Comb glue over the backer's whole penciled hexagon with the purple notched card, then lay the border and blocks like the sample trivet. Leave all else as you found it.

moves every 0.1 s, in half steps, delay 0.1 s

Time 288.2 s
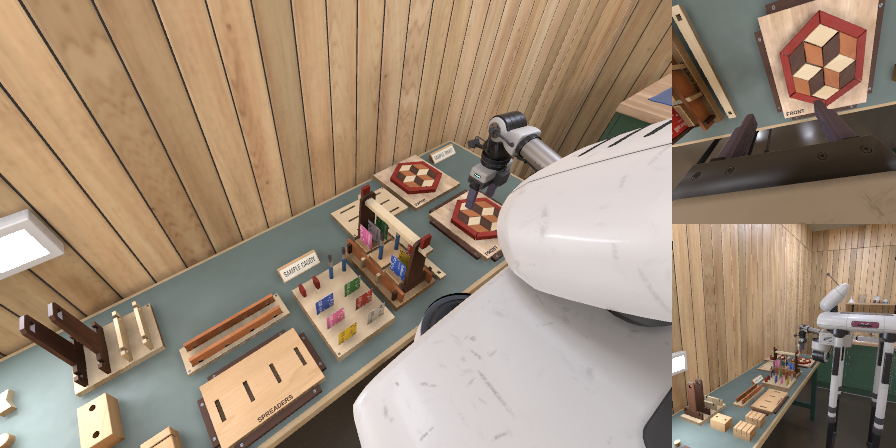C546 R593660423500600500581500558080e616612336

hold
hold
hold
hold
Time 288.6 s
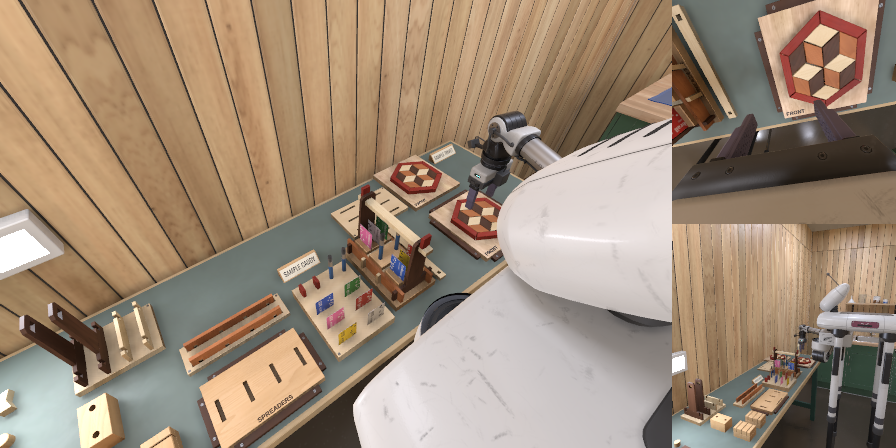C546 R593661423500600500581500558080e616612336

done
